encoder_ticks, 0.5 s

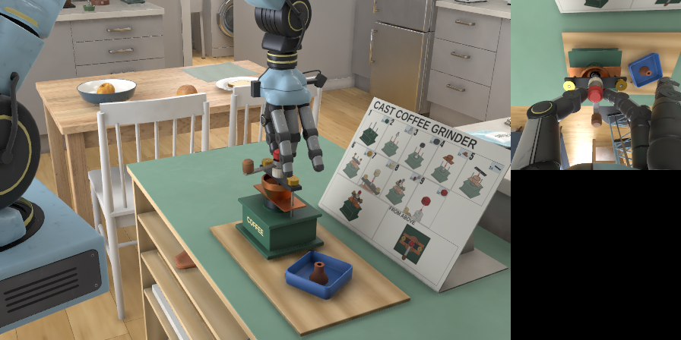R joints -26 34 -16 105 13 42 109, 689 150 1005, 0 0 -100, -27 -96 0, 24, tips 0 -26 176, 30 108 170, 0 21 178, -30 94 176. Torso joints 565. Camera -69 -703 1445, 58 72 -39, 78 -63 0
1758,2436,1870,3247,2192,2528,3286,24,0,-26,176,30,108,170,0,21,178,-30,94,176,565

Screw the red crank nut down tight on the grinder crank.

1641,2464,1715,3247,2319,2552,3782,9,0,-20,174,30,108,170,0,13,176,-30,95,176,565
